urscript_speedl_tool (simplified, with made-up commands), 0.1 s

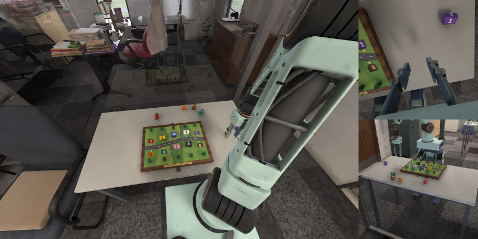R 294 590 376, -1 100 0, 99 1 16, 46. Base. Camera 1412, 0 77 64, 100 0 0

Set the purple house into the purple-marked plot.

speedl(in_tool([0.000, 0.000, 0.000, 0.00, 0.00, 0.00]), a=5)
rq_move(170)
set_base([-0.006, -0.145, 0.00])
